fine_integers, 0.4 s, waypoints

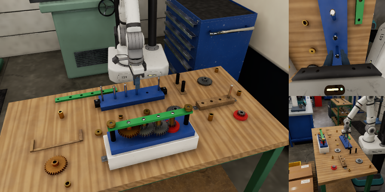R 374 11 84, 0 0 -100, -99 -16 0, 24. Base. Camera 1248 -50 724, -77 9 -63, 12 99 -1
37391,1080,8396,23958,-20314,-68,2416,0,0,0

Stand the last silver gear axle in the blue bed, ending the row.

37480,1836,14860,23967,-20324,-54,2816,9,-3,3
